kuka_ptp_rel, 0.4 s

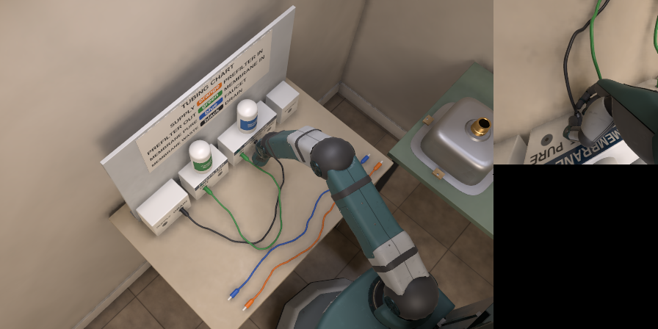R joints 6 66 84 8 -132, 691 -106 824, 63 -52 -58, -19 62 -76, 9, tips 18 30 106, 18 65 107, 6 43 73. Torso joints 733. Camera 147 403 2287, 32 -26 -91, -62 -79 1

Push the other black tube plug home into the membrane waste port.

PTP_REL {A1 -0.43, A2 -1.97, A3 3.11, A4 -1.13, A5 0.16}
GRIP(17.5)
SET_thumb({thumb_x -1.1, thumb_y -5.5, thumb_z 0.3})
SET_index({index_x -1.0, index_y 5.6, index_z 0.0})
